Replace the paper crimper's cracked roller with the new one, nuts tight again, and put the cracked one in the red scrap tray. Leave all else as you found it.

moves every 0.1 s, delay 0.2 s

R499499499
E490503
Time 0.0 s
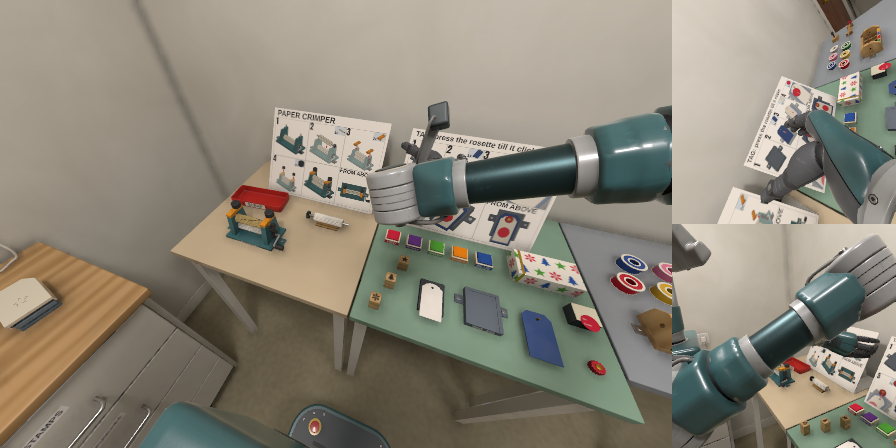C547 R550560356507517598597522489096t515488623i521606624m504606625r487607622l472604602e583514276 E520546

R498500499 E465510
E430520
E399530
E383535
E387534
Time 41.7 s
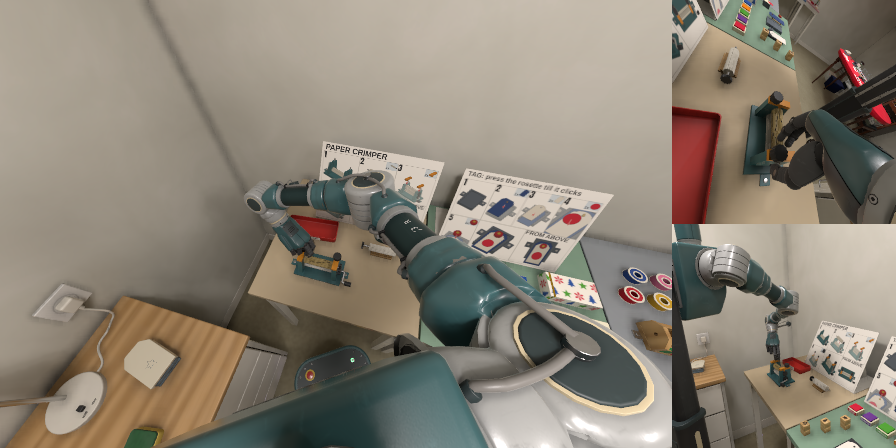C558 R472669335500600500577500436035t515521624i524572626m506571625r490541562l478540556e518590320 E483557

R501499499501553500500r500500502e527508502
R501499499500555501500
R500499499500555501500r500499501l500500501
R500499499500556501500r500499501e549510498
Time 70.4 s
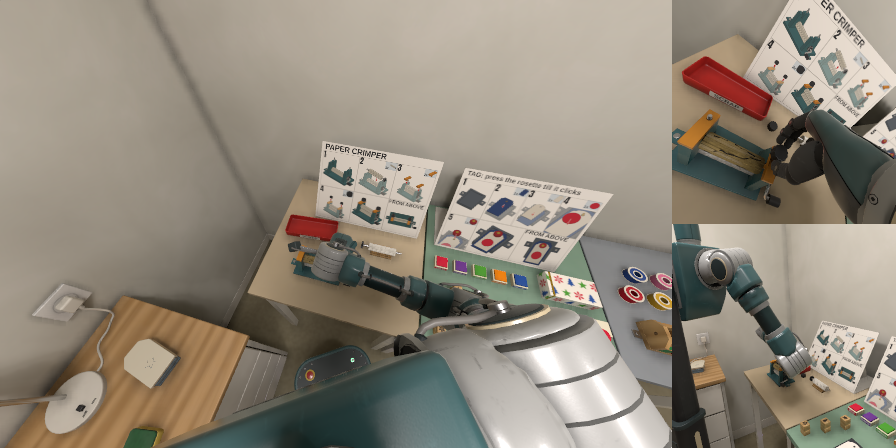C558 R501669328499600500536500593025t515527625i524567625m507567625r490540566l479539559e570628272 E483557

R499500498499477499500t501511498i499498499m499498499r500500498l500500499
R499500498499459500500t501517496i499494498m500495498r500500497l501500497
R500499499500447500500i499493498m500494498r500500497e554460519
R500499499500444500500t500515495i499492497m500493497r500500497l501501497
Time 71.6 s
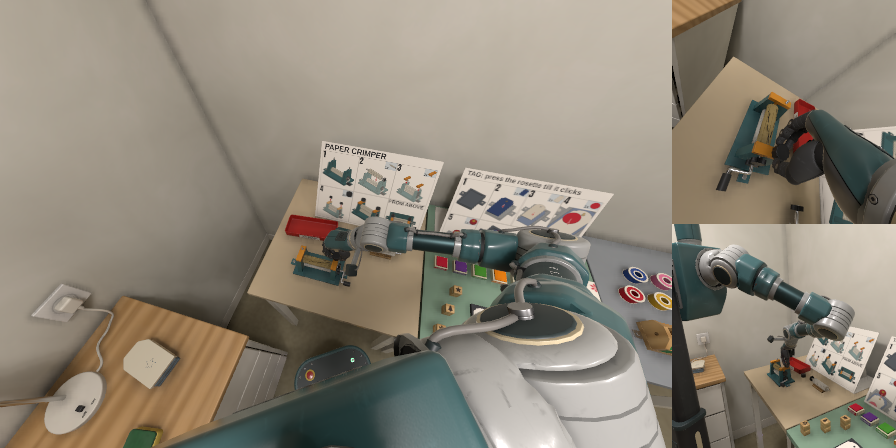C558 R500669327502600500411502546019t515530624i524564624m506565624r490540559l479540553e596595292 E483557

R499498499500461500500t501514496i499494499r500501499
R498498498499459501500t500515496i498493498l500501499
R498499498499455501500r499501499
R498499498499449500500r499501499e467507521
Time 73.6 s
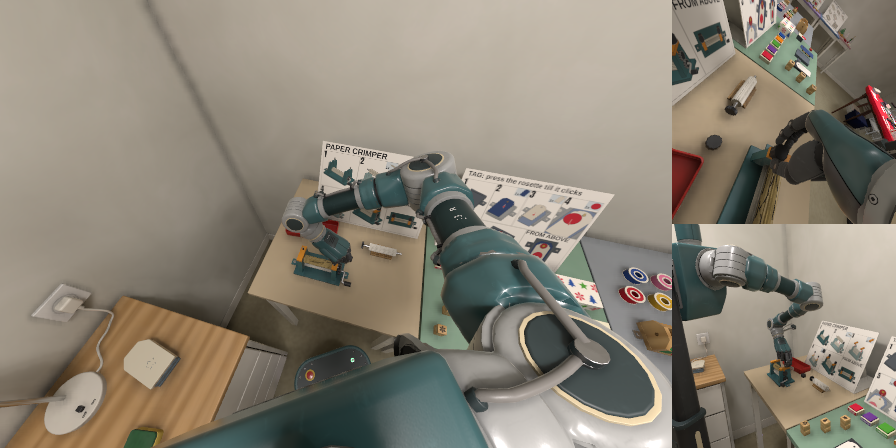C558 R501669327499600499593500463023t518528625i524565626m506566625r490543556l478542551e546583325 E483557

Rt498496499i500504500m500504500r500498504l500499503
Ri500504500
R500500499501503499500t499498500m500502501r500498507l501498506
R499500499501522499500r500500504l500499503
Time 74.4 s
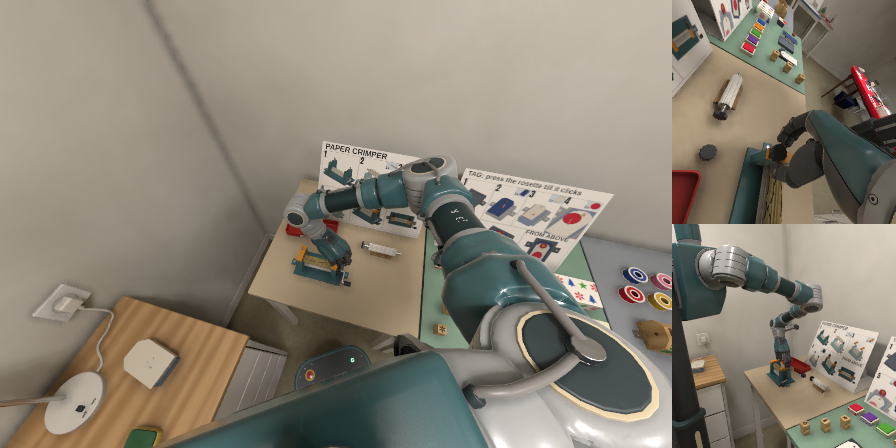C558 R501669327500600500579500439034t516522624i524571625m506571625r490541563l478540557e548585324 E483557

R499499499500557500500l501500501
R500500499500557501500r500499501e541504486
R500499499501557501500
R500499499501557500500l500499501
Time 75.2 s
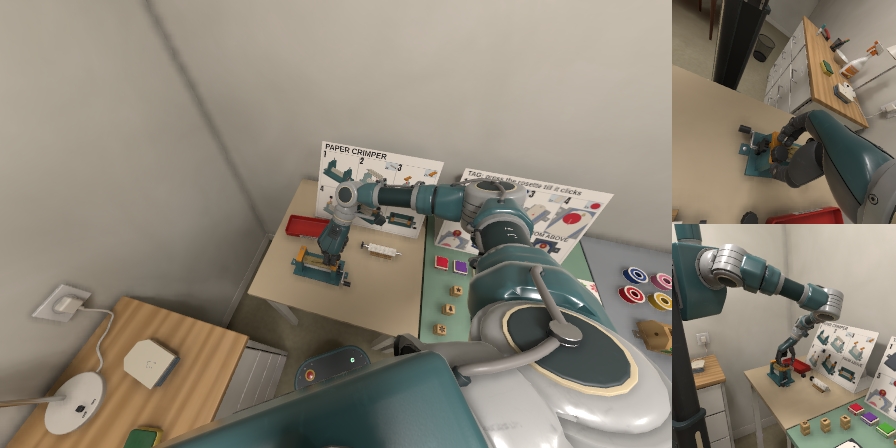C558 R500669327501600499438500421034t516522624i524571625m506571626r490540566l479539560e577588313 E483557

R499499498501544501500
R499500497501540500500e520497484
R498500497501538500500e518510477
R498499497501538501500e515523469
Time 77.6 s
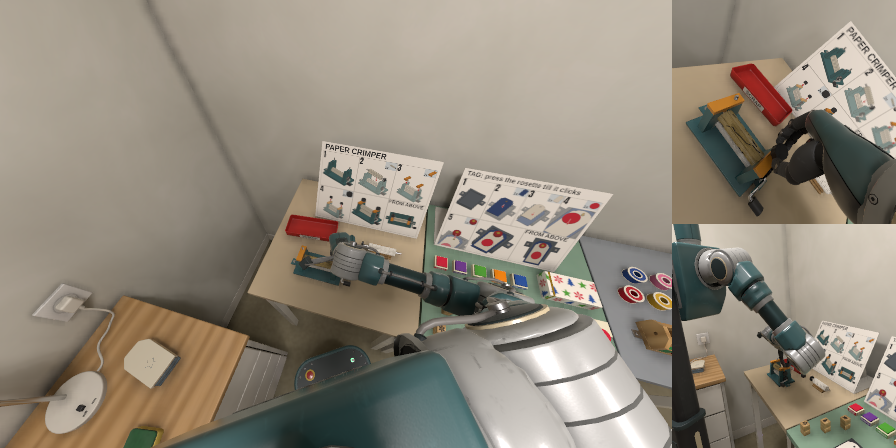C558 R501669328501600500489500599020t516530624i524565625m506564626r490540563l479539557e585618275 E483557

R499499498499451501500t500516495m500491496r499500497l500500498
R499499498499455501500t501516495l500500498
R499499498500458501500t501514496i499494499m500492497r500501497l500501498e501465533
R499499498500460501500t501512497i499495499m500493498l500501498
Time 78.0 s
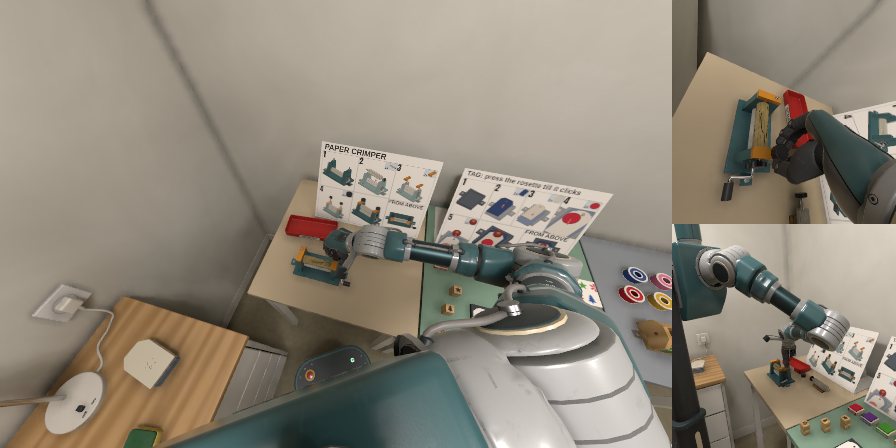C558 R500669327501600500418501558020t515530624i524564625m506564626r490540560l479540554e595601287 E483557

R499499498499461500500t501511497i499496499
R499499498499459500500r499501499l500501499
R499499497499456501500
R499499497499452501500
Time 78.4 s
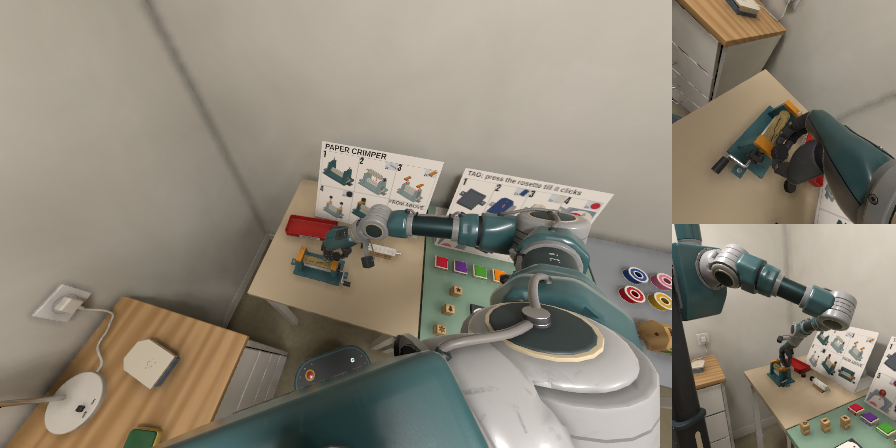C558 R500669327501600500400501505020t515529624i524565625m506564626r490541557l478541552e594590298 E483557

R499499497500448500500r500502499
R499499497500445500500t501513496
R499499497500443500500t502515496i499494498m500493497
R499499497499443499500t502517495m500492496e454500525
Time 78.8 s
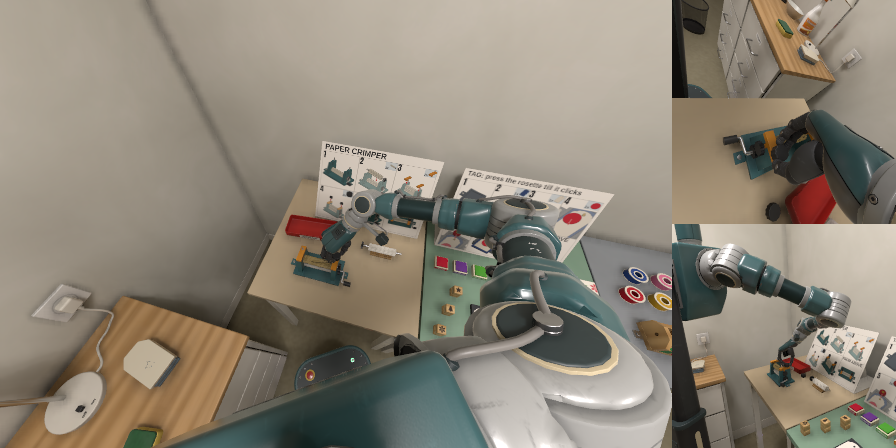C558 R500669327500600500413500451020t514529624i523564625m506564626r490542556l478542551e584592306 E483557

R499499497500443499500
R499498497500443499500t501518495e456493521
R500498497500443499500
R500498498500443499500e463490515
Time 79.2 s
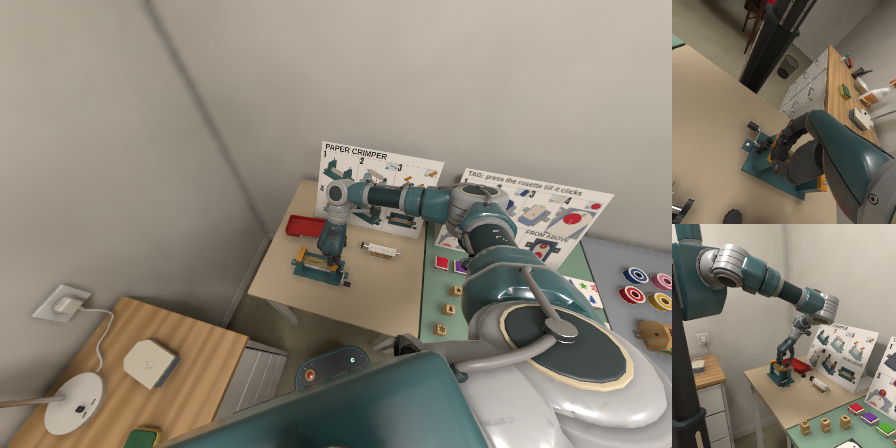C558 R500669326500600500481500402020t515528624i523564625m507563625r490543556l478542551e568593315 E483557

R500498498500443499500
R500498498500444499500
R500499498501445499500e478490508
R500499498501456500500t500509498i500497499m500497499e483485509
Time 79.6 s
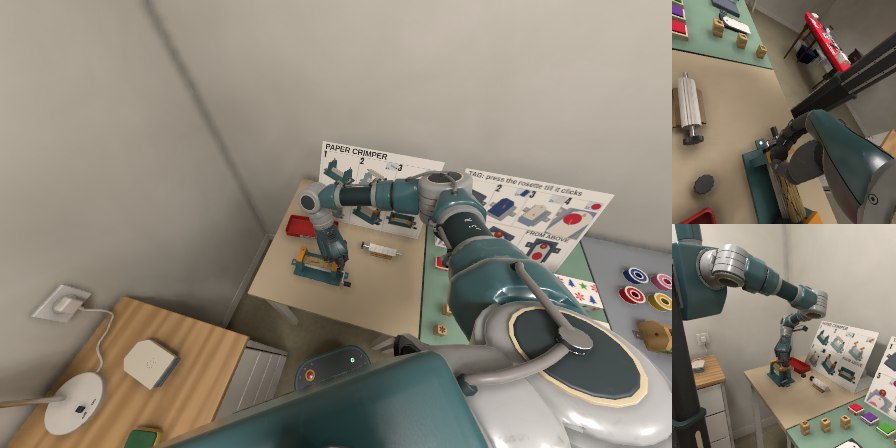C558 R501669326500600500556500417020t515528624i523564625m507563625r490543556l478542551e553589321 E483557

R500498498500475500500t499500500i500499500m500500501
R500499498500491500500t499499500i500501500m500501500
Rt499499500i500502500m500502500
Rt499499500i500502500
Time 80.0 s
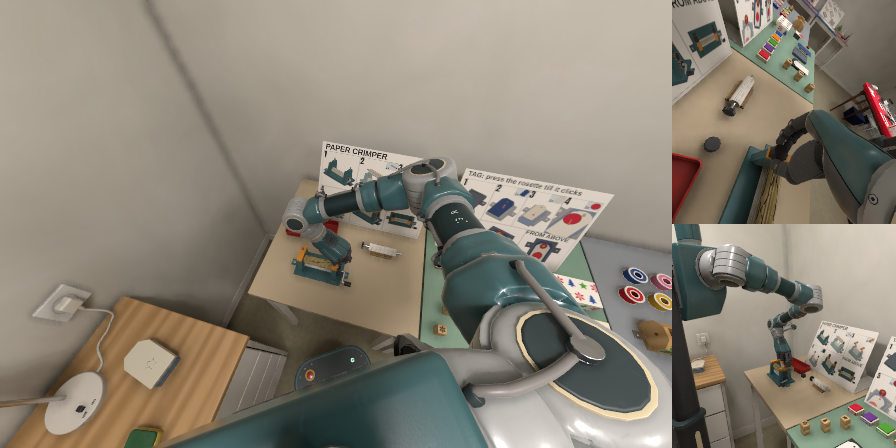C558 R501669327500600500592500460021t516528625i524564625m507563625r490543556l478542551e547585324 E483557

R499499499t499498500i500503500m500503500
Rt499496499i500505500m500506499r500498504l501498502
Ri500504500r500499503l500499503
Rt500498500m500504500r500498507l500498506
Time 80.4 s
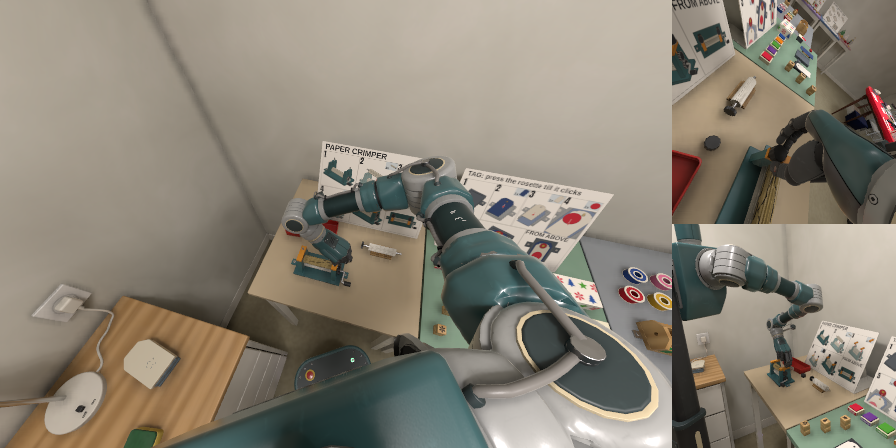C558 R501669326500600500593500464027t516525625i524567625m507565626r490543556l478542551e547585324 E483557

Rr500500504l500499504
R500500500t500501500r500500504
Rr500500502l501500502
Rr500500502
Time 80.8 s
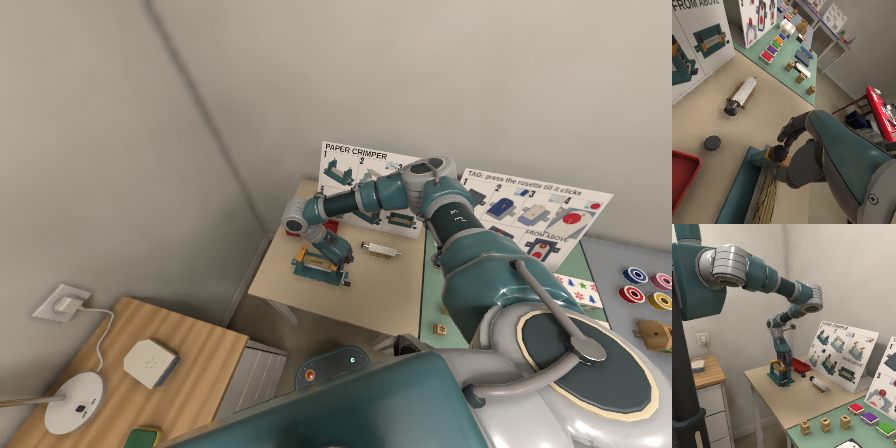C558 R501669327500600500593500464034t515521624i524571625m507571625r490541562l478540556e547585324 E483557

R499499499l500500502
Rr500499501
R499499499500504500500r500499501l500500501
R499500499500522500500r500499501
R499500499501543500500
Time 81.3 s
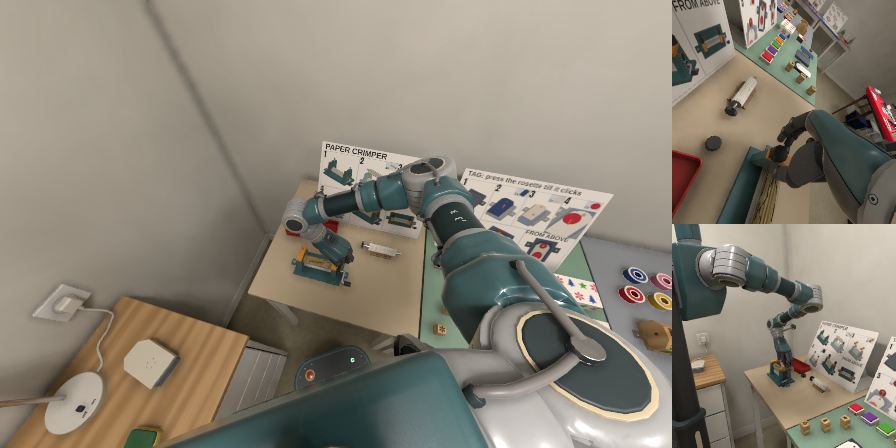C558 R501669327500600500593500464034t515522624i524571625m507571625r490541565l478539559e547585324 E483557

R500500499501555500500
R500500499500557500500e525507492
R500500499500557500500
R499499499500557500500
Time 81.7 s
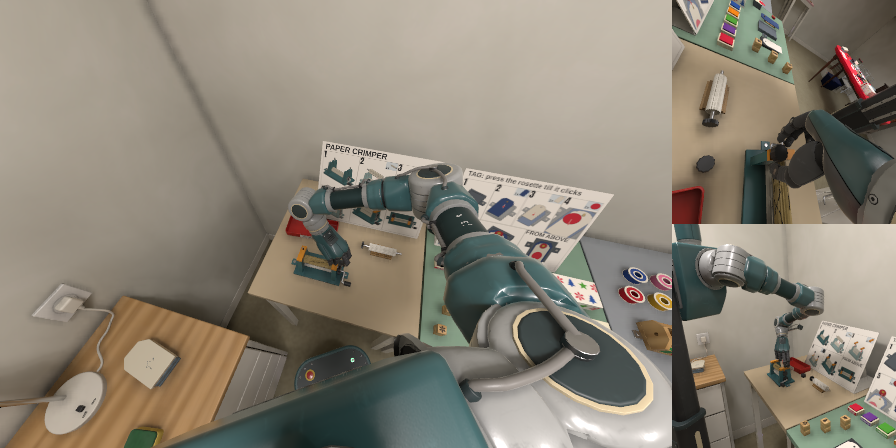C558 R501669327500600501573500431034t515522624i524571625m507571625r490540566l478539560e552588322 E483557

R500499499500557501500e541504485
R500500499500557501500
R500500499500558501500
R500500498500558501500e546498477
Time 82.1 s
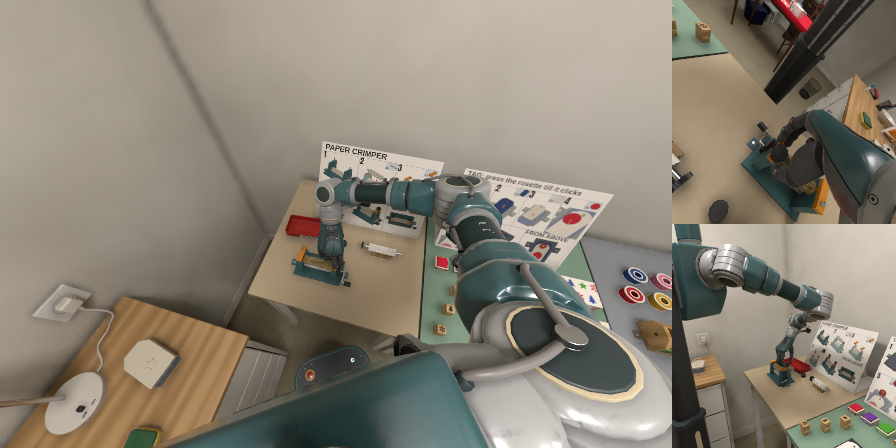C558 R501669327501600500492500400034t515522624i524571625m507571625r490540566l478539560e564590318 E483557

R500499498501557500500
R499499498501556500500
R498499498501551501500
R499499498501545501500
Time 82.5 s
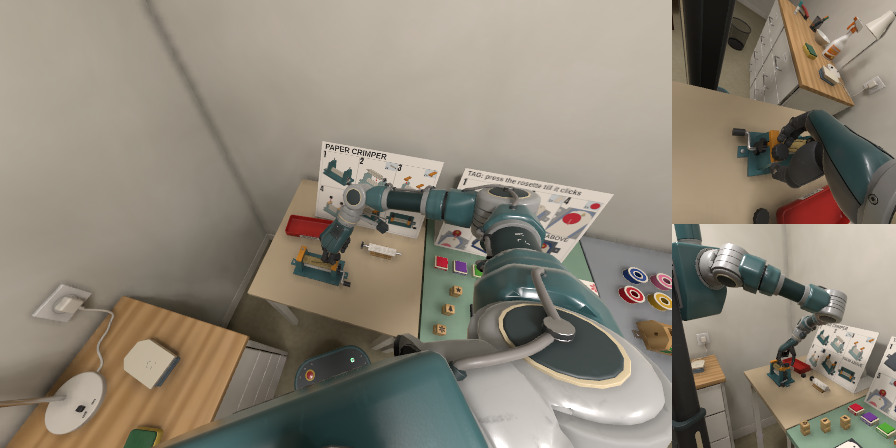C558 R501669327501600499430500429034t515522624i524571625m507571625r490540566l478539560e582589309 E483557

R499500497501541501500e521498482
R498500497501540501500e518511475
R497499496501539501500e514525467
R497499497501540500500e508536460
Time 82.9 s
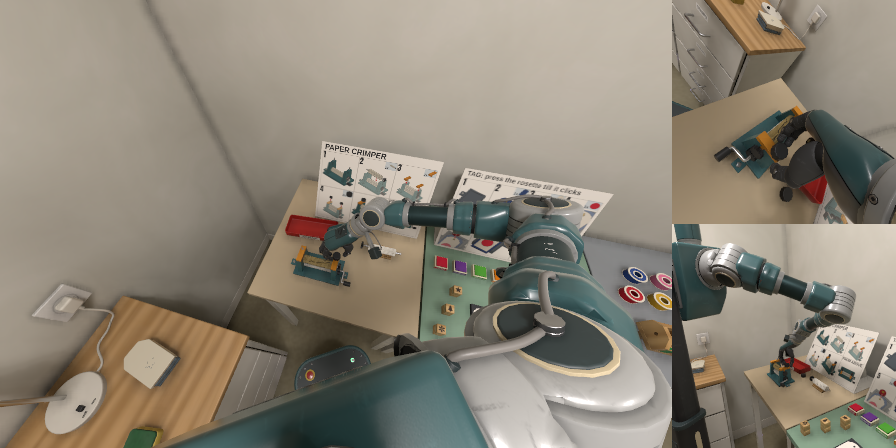C558 R501669328501600499401501490034t515522624i524571625m507571625r490540566l478539560e593587302 E483557

R498499498501542500500e502539460
R499500499501544500500
R499500499501548500500
R498500499501553499500
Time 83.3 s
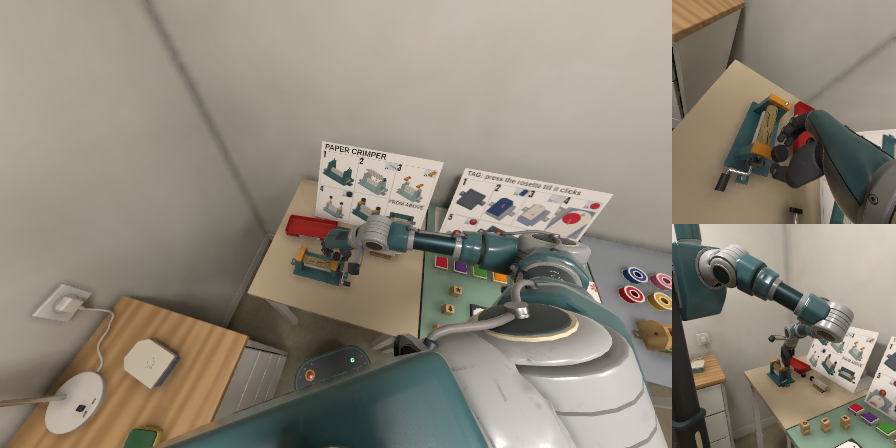C558 R500669327500600499414500550034t515522624i524571625m507571625r490540566l478539560e596600288 E483557

R498499499501557499500
R499499499501558499500t500501500m500499500
R499499499501558499500t500505500i500497500m500495500e443543475
R499500498500557499500
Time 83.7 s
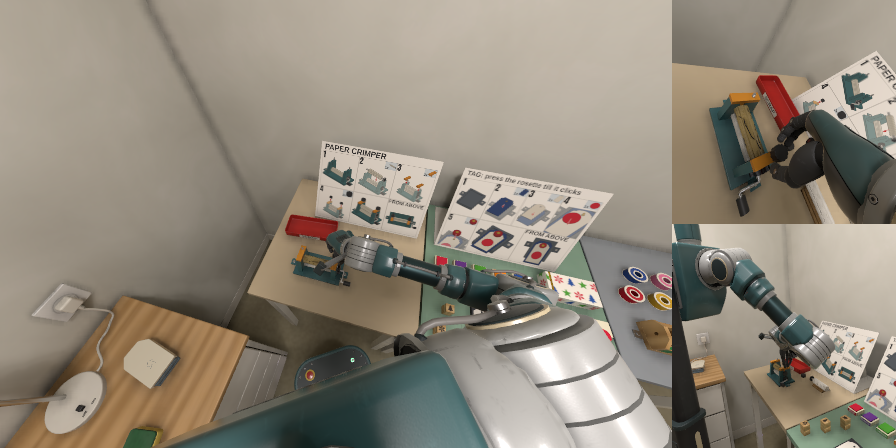C558 R500669328499600499467500595034t515522624i524571625m507571625r490540566l478539560e587617274 E483557

R499500498500541499500t500504500i500497500m500495500
Rt500499500i500497500m500495500
R500500499500502498500i500497500m500495500
R499500498500495499500i500497501m499500500
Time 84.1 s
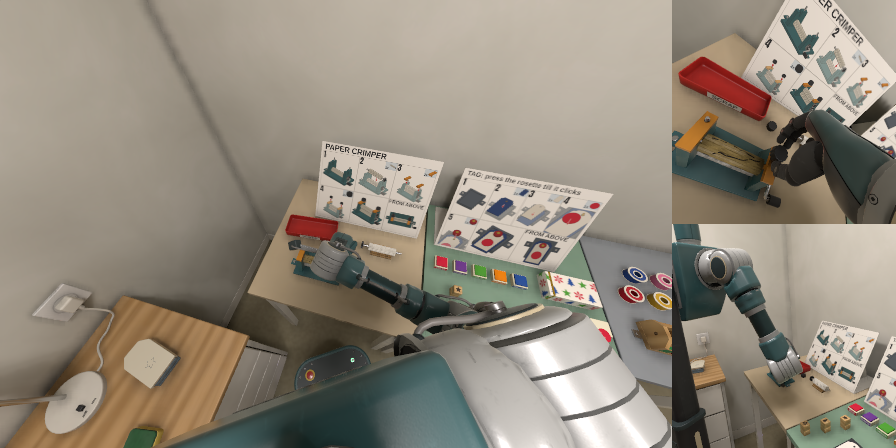C557 R501669328498600500539501592026t515526624i524568625m507566625r490540566l478539560e566632265 E483557

R498500498500479499500i500497501e524489508
R498499498500460500500i500495500
R500499499500447500500t500503499i500498499m500498499
R500499498499444500500t501510498i499496498m500495498r500500499l501500499e557456524
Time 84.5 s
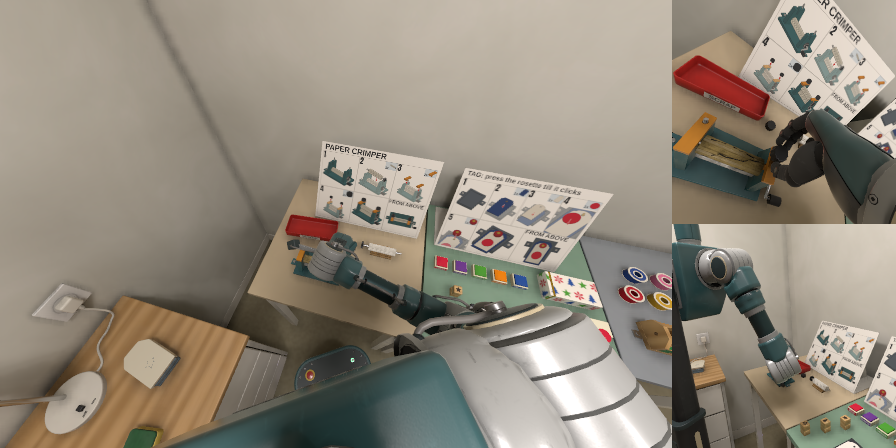C558 R501669328500600500537500593025t515524624i524565626m506564626r490540566l478539560e568631266 E483557

R499499498499443500500t501515496i499493497m500492497r500500497l501500497
R498499498499443501500t501516496i499490497m500492497
R498499497499446501500r500500497l501500497
R499498497499450501500r500500497
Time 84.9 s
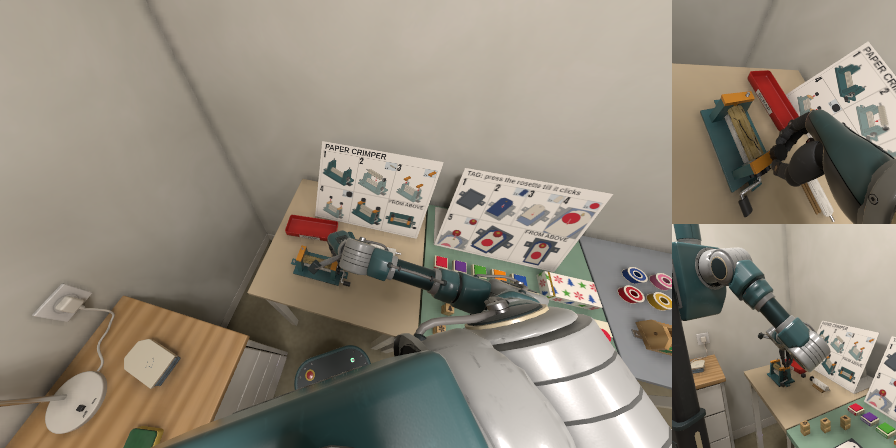C558 R501669328501600500468500595021t515528624i524564625m506563625r490540565l479539559e588615276 E483557

R499498497499454501500r500500497l500500498
R500498497500457501500r500500497l500500498e501466534
R500499498500460501500
R500499498499460501500r500501497l500501498
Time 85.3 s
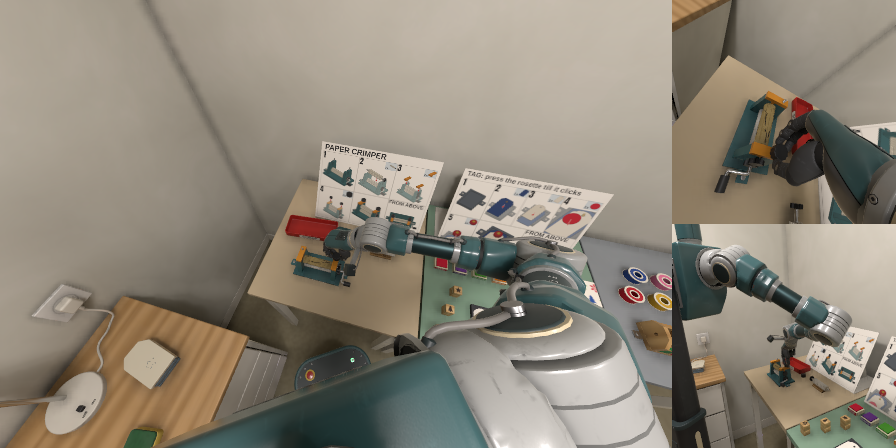C558 R500669328501600500413501549019t515529624i524564625m506562625r490540561l479539555e596599288 E483557

R500498498499458500500
R500498498499455500500
R500499497499450500500t502513496i498489497r499501499l500501499
R500499497499446500500
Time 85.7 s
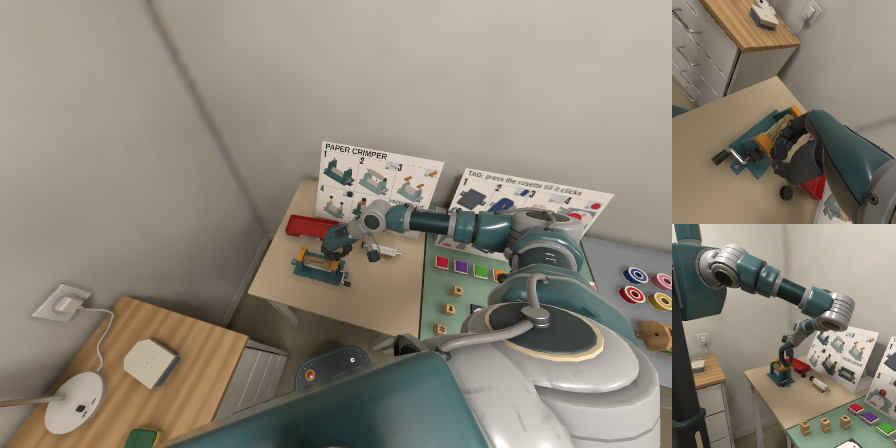C558 R501669328501600500401501488019t515529624i524564625m506562625r490541558l479540553e592592299 E483557

R500499497499443500500
R500499498499442499500i498490497r500502499l500501499
R501498498499442499500e454499526
R501498498500443499500
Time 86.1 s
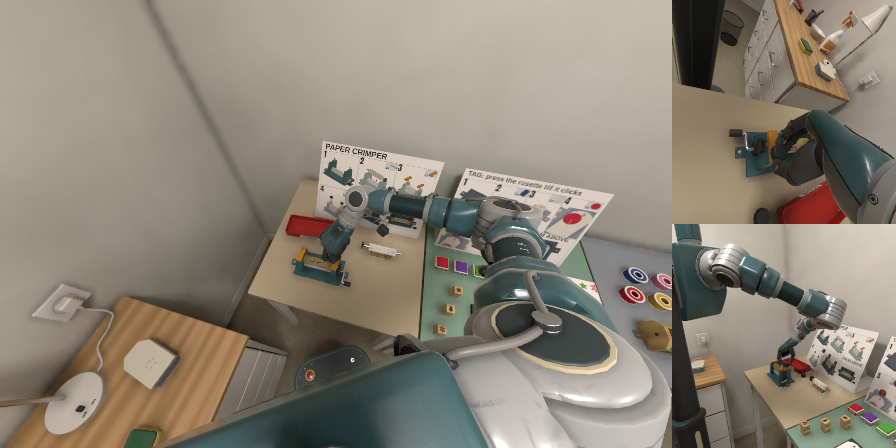C558 R500669327500600500433500426019t514529624i524564626m506562625r490541557l478541552e580595307 E483557

R501498499500443499500e457490522
R501498499500443499500t503512497i499491497m500494498
R501498500500443499500t503514496
R501499500500444499500m500493497e470491511
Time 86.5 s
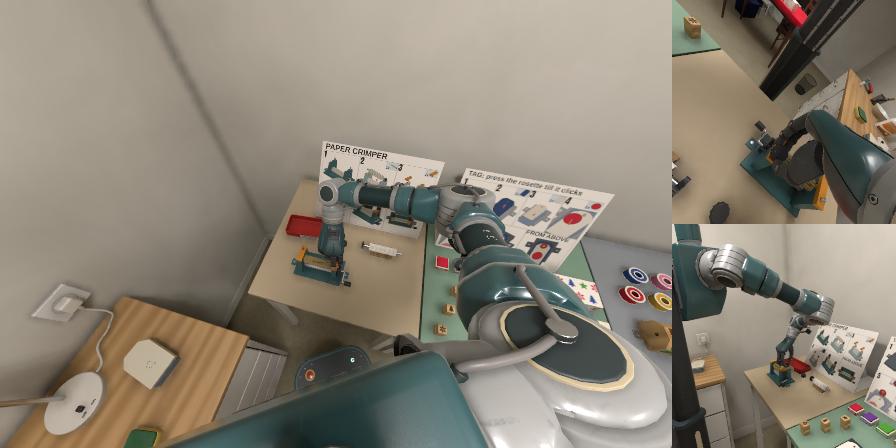C558 R501669327499600500506500400019t514528624i523563625m506562625r490543556l478542551e563593316 E483557

R501498500501444499500t503515496
R500498500501446499500t502513497i499493498m500495498e478479513
R500498500501461499500t501505499i500497499m500498499
R500498501500481500500t499500500i500501500m500501500
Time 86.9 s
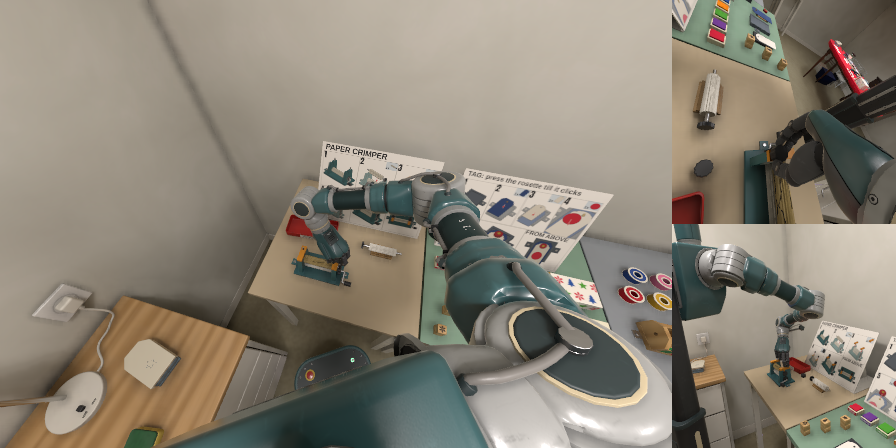C558 R501669327500600500575500434019t514528624i523563625m506561625r490543556l478542551e551590322 E483557

Rt500499500m500501500
R500499500t500499500i500502500m500502500
Rt501499500i500503500m500502500
Rt501497500i500506500m500505500
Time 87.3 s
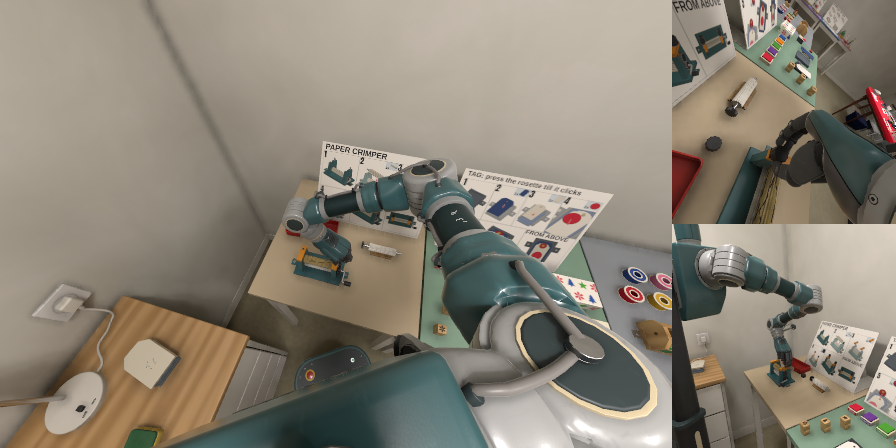C558 R501668327500600500593500464023t513525624i523564625m506563625r490543556l478542551e548585324 E483557

Rt502496500i500506500m500507500r500499502l500500503
Rr500498506l500499504
Rt501500500r500499504l501497506
R498500497r500497504l501498503
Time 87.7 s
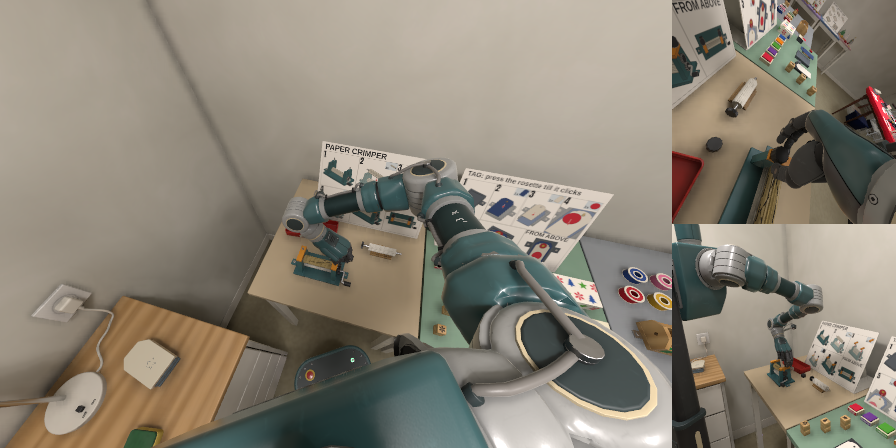C558 R501668327500600500593500464032t514522624i523569625m506569625r490543556l478542552e547585324 E483557

Rr500498504l500500502
Rl500500502
hold
Rr500501501
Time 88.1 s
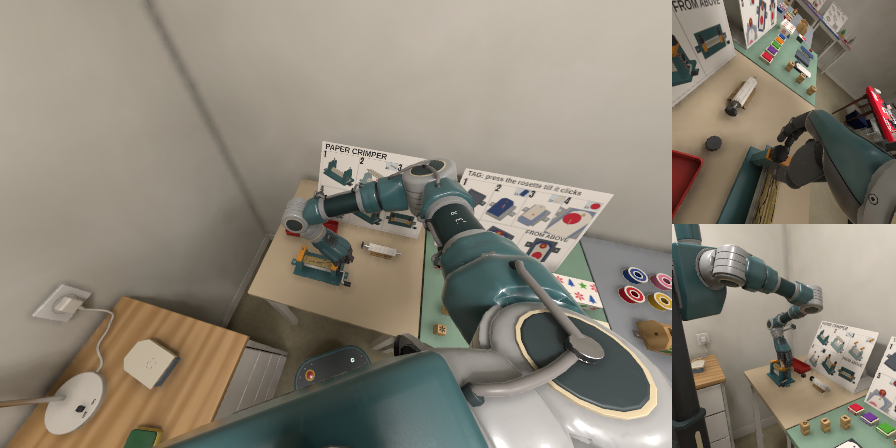C558 R501669327500600500593500464034t515522624i524571625m506571625r490539563l478540557e547586324 E483557

Rr500501501l501500501
R500500499500508500500r500501501
R500500498500529500500e506504498
R500500498500548500500l500499501
R500499499500556500500
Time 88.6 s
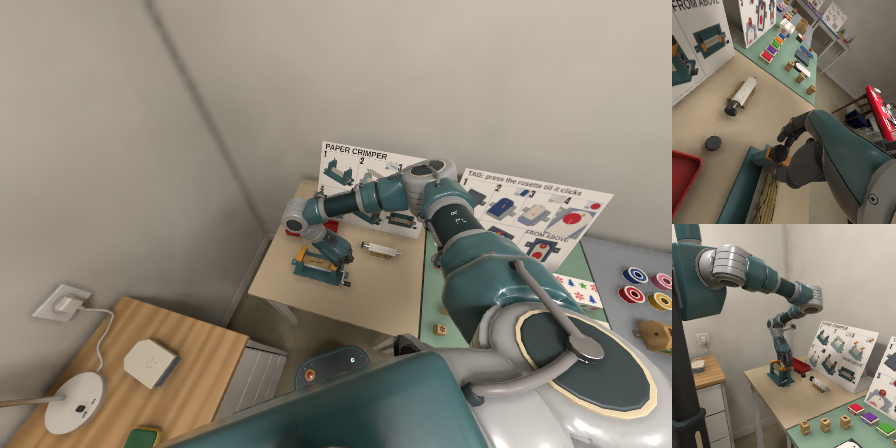C558 R501669327500600500593500463034t515522624i524571625m506571625r490540565l479540559e547586324 E483557

R500499499500557500500
R499499499500558500500e532506489
R499499499500558500500
R499499499500558500500
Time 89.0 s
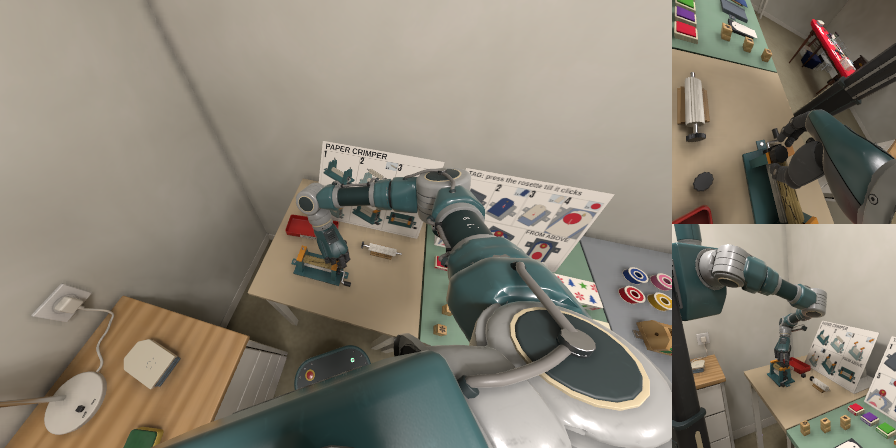C558 R501668327500600500544500410034t515522624i524571625m506571625r490540566l479539560e555589321 E483557

R499500498501558500500e545502481
R499500498501558501500
R499499499501558501500
R500499499501558501500e544493475
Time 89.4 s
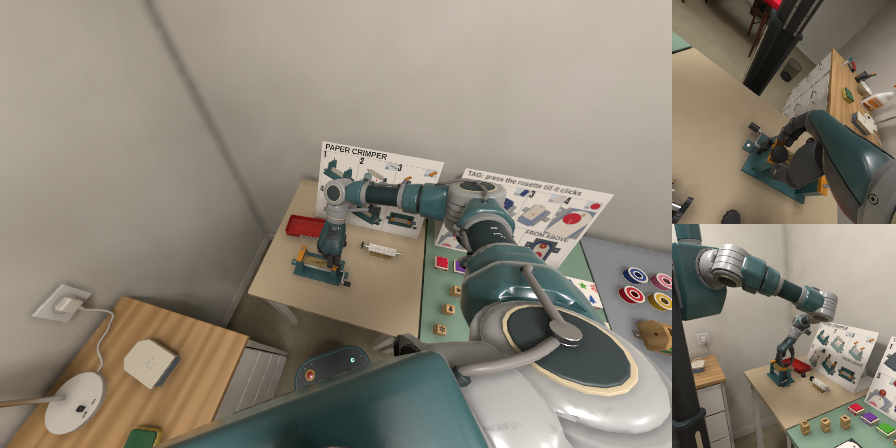C558 R501669327501600499475500403034t515522624i524571625m506571625r490540566l479539560e570591315 E483557

R500499499501555501500
R499499498501549501500
R499500497500544501500
R498499497500541501500e519504479
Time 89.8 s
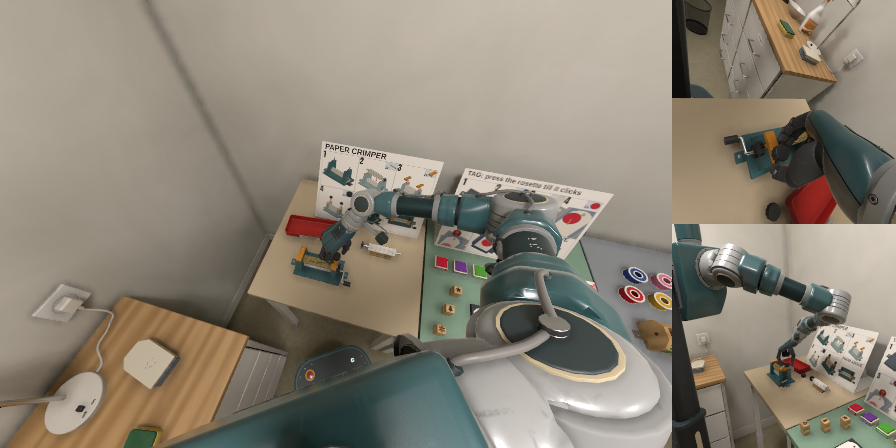C558 R500669327501600500409501458034t515522624i524571625m506571625r490540566l479539560e587589306 E483557

R498499497501540501500e516518471
R498499497501539500500e512529465
R498500498501541500500
R498500499501544500500
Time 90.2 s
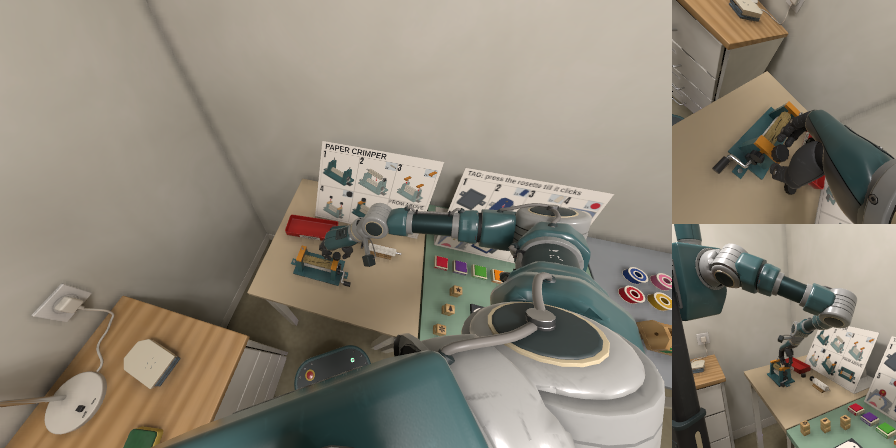C558 R500669327500600499401500516034t515522624i524571625m506571625r490540566l479539560e595590297 E483557

R498499499501547500500
R499499499501551500500
R499500499501556499500
R499500499501558499500
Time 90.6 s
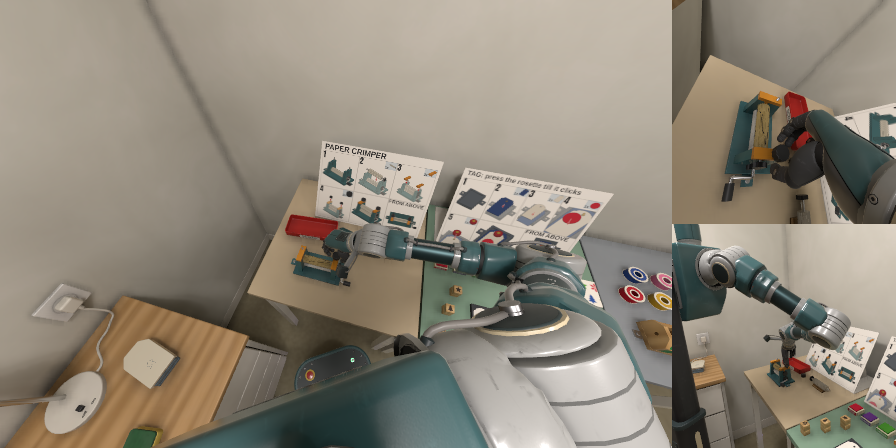C558 R500669327500600499422500563034t515522624i524571625m506571625r490540566l479539560e595603284 E483557

R498499499501558499500t500503500i500497500m501497500
R499500499500558499500t500505500i500496500m501496500e440541479
R499500498500553499500i500495500m500495500
R499500498500533498500t500504500i500495500m500495500
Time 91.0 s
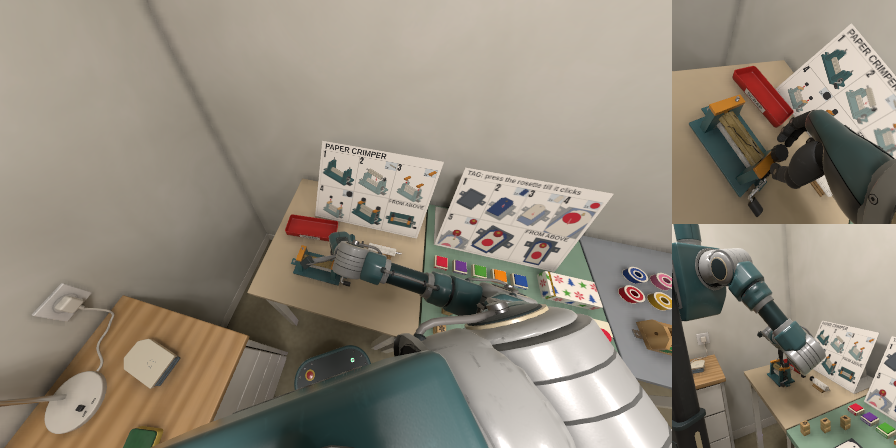C558 R501668328499600500497500600033t515523624i524570625m506571625r490540566l479539560e580623272 E483557

R499500497500511498500t500504500i500495500m500495500
R500500498500498499500t500504500i500501500m500500499
R500500498500489500500t500503499i500498499m500498499
R499500498500472499500t500509497i499494498m500495498r500500498l500501498e532484510
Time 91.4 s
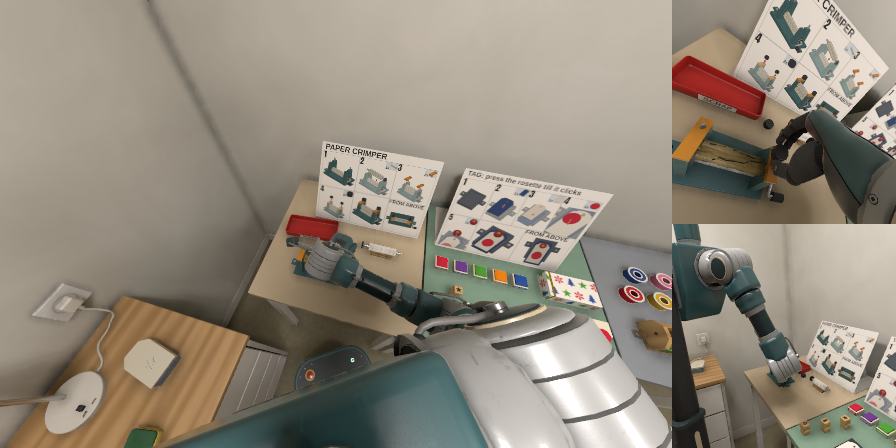C558 R501669327500600500544500590023t515527624i524565626m507566626r490540566l479539560e565631268 E483557

R499499499500455499500t501514496i499491498m499491498r500500497l501500497
R499499499499445500500t501515496i499491498m499491497r500500497l501501497
R499499498499442501500i499491498r500500497l501501497
R498499498500442501500t500516495r500500497e546449529
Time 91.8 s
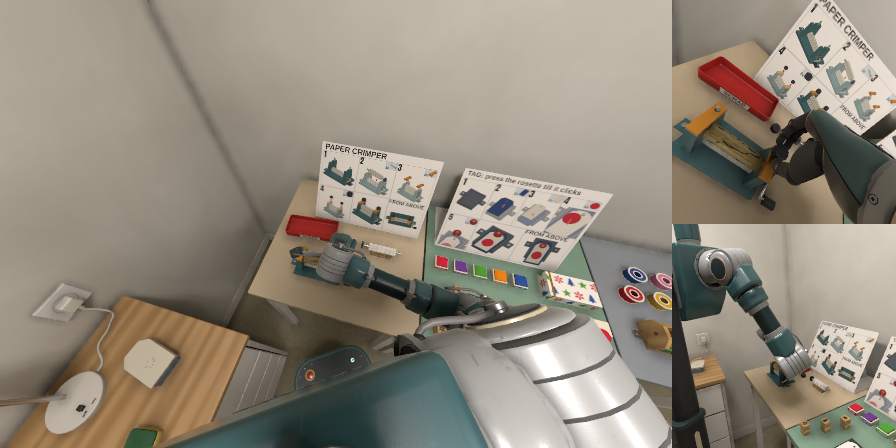C558 R501669328501600500511500599020t516529624i524565625m506565625r490540564l479539558e576626271 E483557

R498499497500443501500r500500497l500500498
R498499497499447501500r500500497l500500498
R499499497499452501500
R499499498499456501500r500501498l500501498
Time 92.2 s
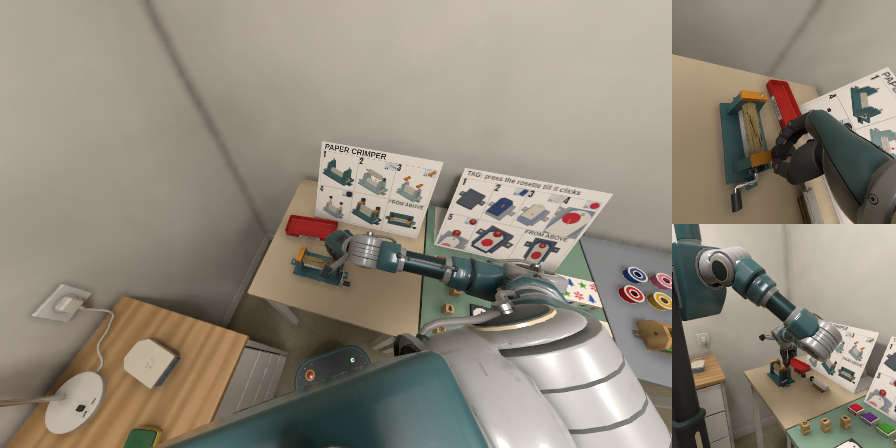C558 R500669327501600500437500577019t515530624i524564625m506564625r490540560l479540555e593607281 E483557

R499499498500459500500
R499499498500460500500t503512497i499493498m501494498r500501498l500501498
R499499498500459500500t503510497i499494498m501496498
R499499498499458500500r499501499
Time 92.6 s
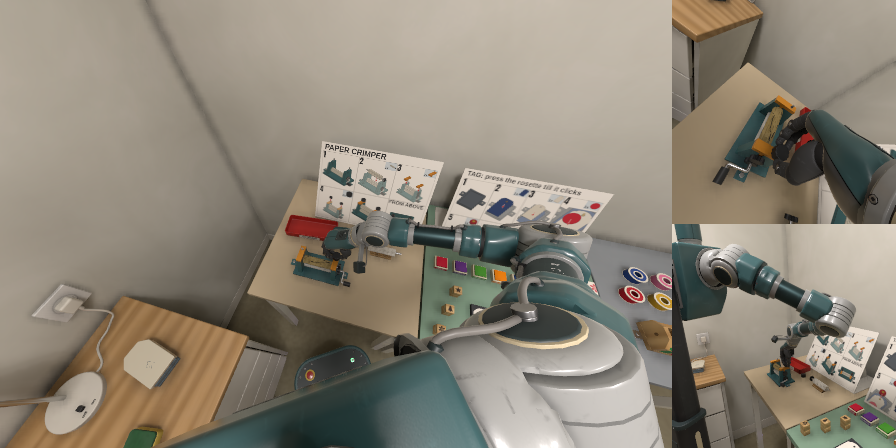C558 R500669327501600500403501525019t514529624i524564625m506564625r490541558l478541552e595593294 E483557

R499499497499455500500
R499499497499450500500m500496499r500502499
R499499497499446500500
R499499497499443500500t502512497e458504527
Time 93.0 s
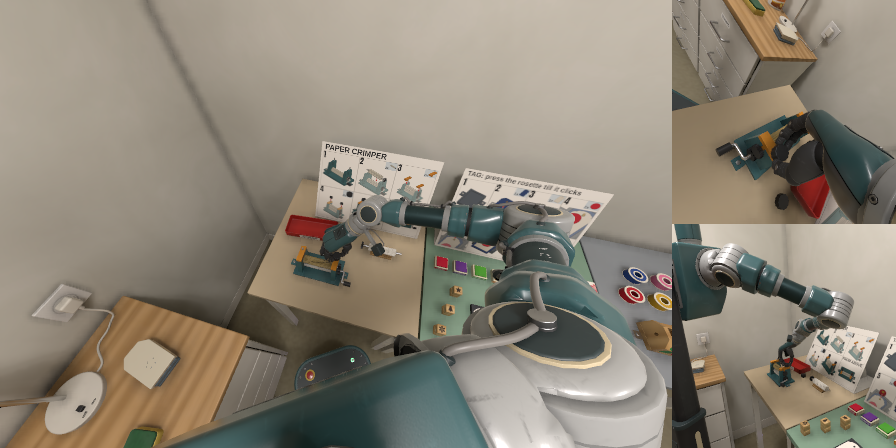C558 R500669327501600500405501468020t515529624i524564625m507564625r490542556l478542551e589591302 E483557

R499499497500442500500t502514497m500495499
R499499497500442500500t502516496i499493498m500495498
R500499497500443499500t502518495e455497521
R500499498500443499500e456490521
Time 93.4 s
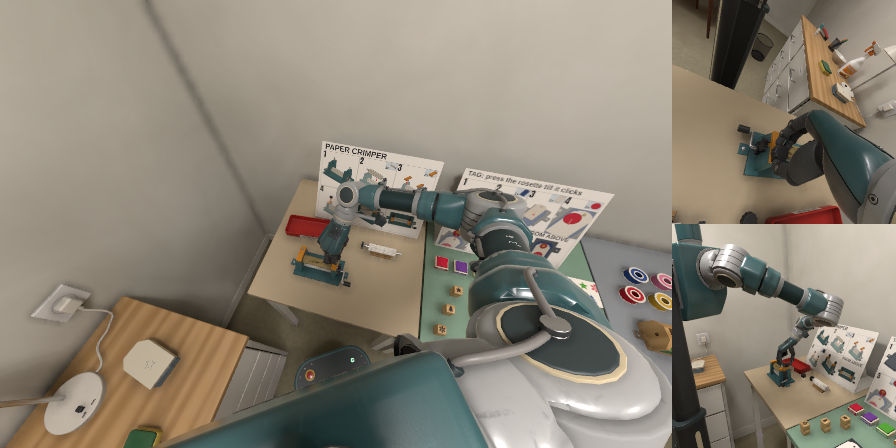C558 R500668327499600500454500411020t515528624i524563625m506563625r490543556l478542551e574593311 E483557

R500499498500443499500t501518495
R500499498500443499500
R500499498501443499500e470492510
R500499498501443499500
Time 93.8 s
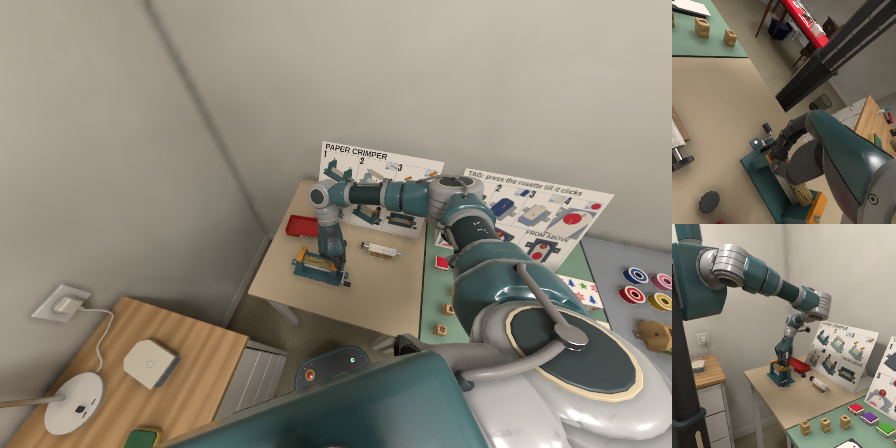C558 R501669326499600500531500405020t516528624i524563625m507563625r490543556l478542551e558591319 E483557

R499499498501448499500t500513497i499495499m500497499e480485509
R499499498500467499500t500504500i500498500m500499500
R500499498500486500500t500499500i500501500m500501500
Rt499498500
